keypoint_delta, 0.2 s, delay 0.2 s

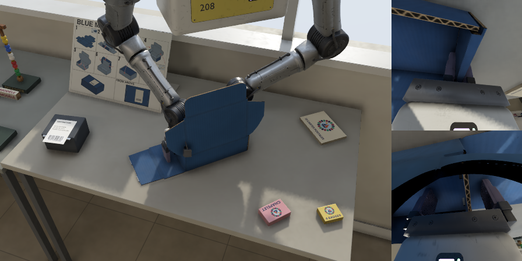R -69 981 931, -1 100 -1, -90 -2 -43, 94. L 128 965 1019, 0 100 1, 91 0 40, 10. Base. Camera 1778, -1 69 73, 100 2 0

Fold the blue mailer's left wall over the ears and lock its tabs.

R499507500503499502503502502 L502515501533499516469500488 B500500500
